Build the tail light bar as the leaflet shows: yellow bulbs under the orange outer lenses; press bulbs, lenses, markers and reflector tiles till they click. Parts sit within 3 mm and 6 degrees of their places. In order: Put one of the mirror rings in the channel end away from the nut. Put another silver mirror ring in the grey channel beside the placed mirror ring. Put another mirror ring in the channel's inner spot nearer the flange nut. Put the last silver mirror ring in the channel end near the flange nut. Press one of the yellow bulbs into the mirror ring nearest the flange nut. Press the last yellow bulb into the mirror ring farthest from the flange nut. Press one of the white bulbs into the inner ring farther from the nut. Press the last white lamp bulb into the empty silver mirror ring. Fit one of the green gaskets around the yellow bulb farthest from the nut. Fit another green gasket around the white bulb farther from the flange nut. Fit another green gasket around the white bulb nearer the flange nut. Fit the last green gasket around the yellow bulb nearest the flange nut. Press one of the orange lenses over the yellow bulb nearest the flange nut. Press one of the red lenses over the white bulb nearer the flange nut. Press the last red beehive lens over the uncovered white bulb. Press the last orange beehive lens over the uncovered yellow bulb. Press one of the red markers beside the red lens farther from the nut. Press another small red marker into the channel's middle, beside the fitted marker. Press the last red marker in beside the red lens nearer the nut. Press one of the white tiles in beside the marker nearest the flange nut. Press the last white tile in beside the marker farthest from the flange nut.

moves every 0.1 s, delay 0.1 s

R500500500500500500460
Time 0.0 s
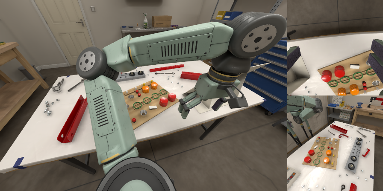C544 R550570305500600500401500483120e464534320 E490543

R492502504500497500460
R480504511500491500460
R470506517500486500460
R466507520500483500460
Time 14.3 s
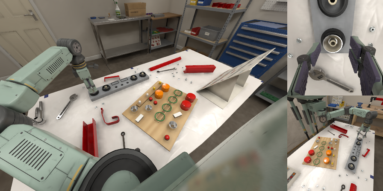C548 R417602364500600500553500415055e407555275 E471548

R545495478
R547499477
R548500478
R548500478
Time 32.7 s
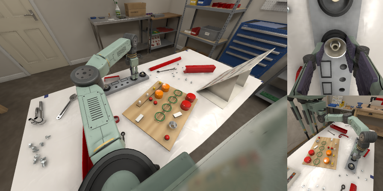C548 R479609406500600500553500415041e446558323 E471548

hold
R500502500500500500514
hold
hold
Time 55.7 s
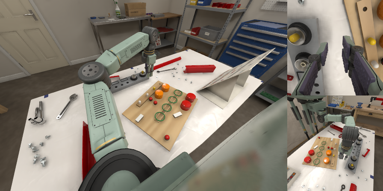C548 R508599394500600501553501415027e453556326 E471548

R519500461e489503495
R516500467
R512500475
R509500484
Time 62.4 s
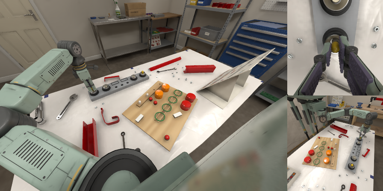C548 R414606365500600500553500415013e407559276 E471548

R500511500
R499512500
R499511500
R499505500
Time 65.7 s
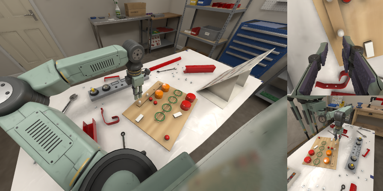C548 R490599345500600500553501415027e417546290 E471548

R507500498
hold
hold
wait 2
R500511501
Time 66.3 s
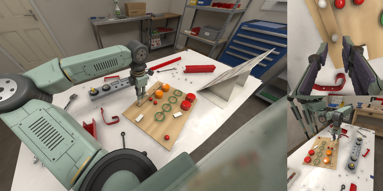C548 R493599344500600500553500415027e419545292 E471548

R500522501e498513504
R500526500
R500524500
R500519500
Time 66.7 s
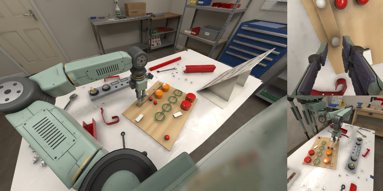C548 R493607344500600500553500415027e418549293 E471548

R500513499
R500506500
R500502500
hold
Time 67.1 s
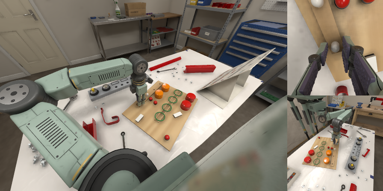C548 R493613344500600500553500415027e417552294 E471548

hold
R500500500500500500472
hold
hold
hold
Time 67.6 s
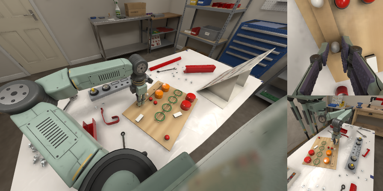C548 R493613344500600500553500415020e417552294 E471548

hold
hold
hold
hold
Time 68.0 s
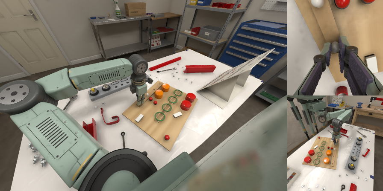C548 R493613344500600500553500415013e417552294 E471548

R500494500
R500483500
R497470502
R492460504
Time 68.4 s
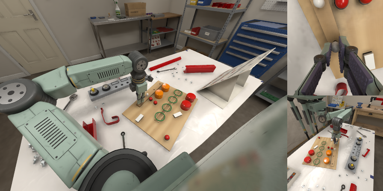C548 R493608344500600500553500415013e418550293 E471548

R482464509
R468476517
R458489523
R454497524
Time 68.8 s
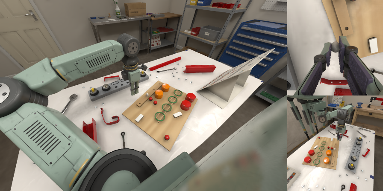C548 R482595350501600500553500415013e417546289 E471548

R453500524
R454501524
R454501525
R453501525
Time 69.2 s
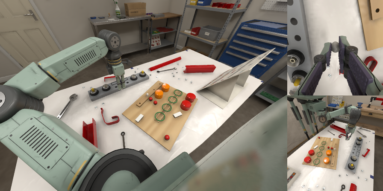C548 R462594360501600500553499415013e414549286 E471548

R454501524
R454501525
R457503524
R463507520
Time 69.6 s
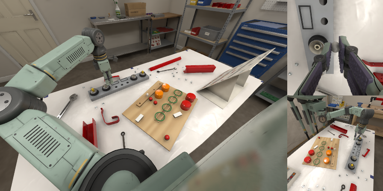C548 R441594371501600500553499415013e413551287 E471548

R473512515
R485516509
R494514504
R499506501
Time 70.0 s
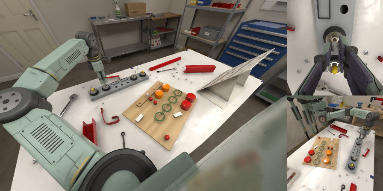C548 R431600376500600500553500415013e414555289 E471548

R500501500500500500500
R500500500
hold
R500502500
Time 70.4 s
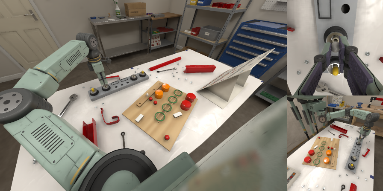C548 R431601376500600500553500415013e414555289 E471548

R500505500
R500507500
R500506500
R500505500
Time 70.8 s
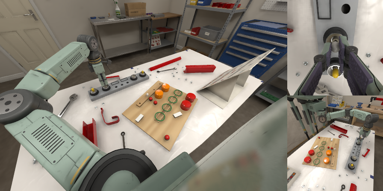C548 R431603376500600500553500415013e413556289 E471548

R500504500
R500503500
hold
hold
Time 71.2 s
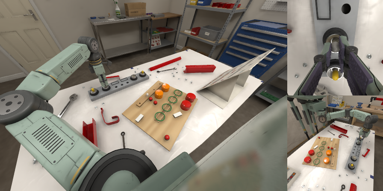C548 R431604376500600500553500415013e413557289 E471548

hold
R500506500
R500512500
R500512500
R500512500
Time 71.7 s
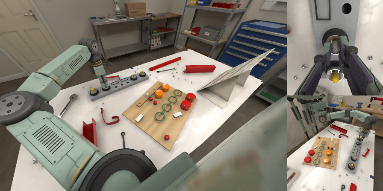C548 R431606377500600500553500415013e413558289 E471548

hold
R500511500
R500505500
R500499500
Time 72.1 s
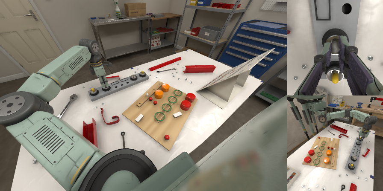C548 R431607377500600501553501415013e412558289 E471548

R500498500
R500497500
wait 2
R500497500500500500515
hold
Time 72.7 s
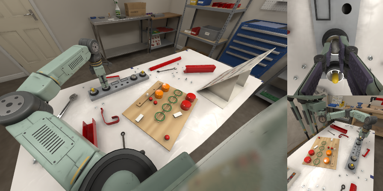C548 R431606376500600500553500415013e413558289 E471548

hold
hold
hold
R500501500
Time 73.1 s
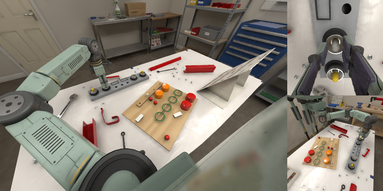C548 R431606376500600500553500415028e413558289 E471548

R500495500
R500484500
R510480498500503500500
R526488494500507500500
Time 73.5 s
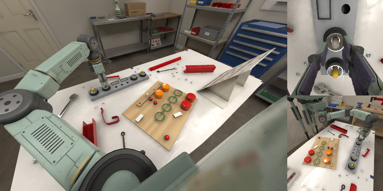C548 R432601376500600500553500415028e413556289 E471548

R536496492500512500500
R536499492500516500500
R534499492499517500500
R532500493499517500500
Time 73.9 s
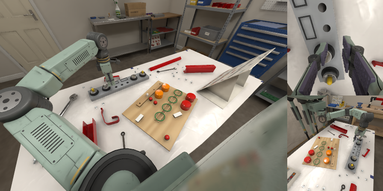C548 R446599373500600500535501406028e414554290 E471548

R532500493500518499500
R530500493500518499500
R529500493500518500500
R528500494500517500500
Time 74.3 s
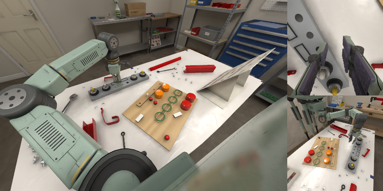C548 R460599370500600500508500400028e416554292 E471548

R528500494500517499500
R527500494499517499500
R527500494499518500500
R528500494500518500500
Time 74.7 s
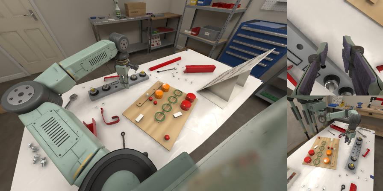C548 R472599367500600500482500402028e418555296 E471548

R529500493500517500500
R529500494500517500500e509495510
R530500494500518499500e510488508
R530500493500517499500
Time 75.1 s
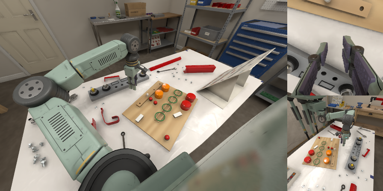C548 R485599365500600500456500410028e422554301 E471548

R531500492500517500500
R533500492500517500500
R530500493500515500500
R525500495500511500500
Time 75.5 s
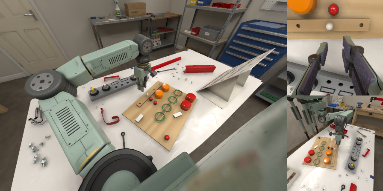C548 R499599361500600500434500425028e427552306 E471548

R516500497500507499500
R507500498
hold
R500500500
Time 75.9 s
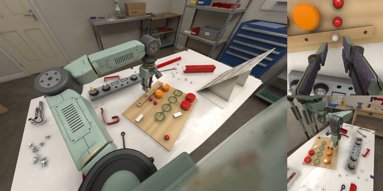C548 R505599360500600500428500431028e431552310 E471548

hold
R500506500500501500500
R500516500500503500500
R500524499500504500500
R501526500500503500500
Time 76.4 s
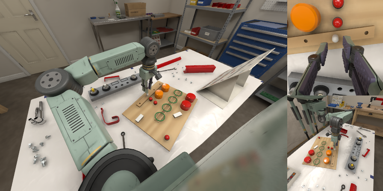C548 R505603360500600500427500432028e430554310 E471548

R500521500
R500516500
R500510500
hold
